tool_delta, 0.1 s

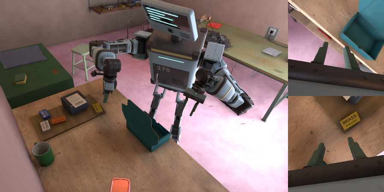R -184 714 856, -25 97 -4, -20 -1 98, 59. L 264 705 751, -35 82 -46, -89 -15 42, 40. Base. Camera 1772, 3 63 78, 100 -5 0

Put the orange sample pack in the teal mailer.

R500500500 L500500500500500500500 B504468530
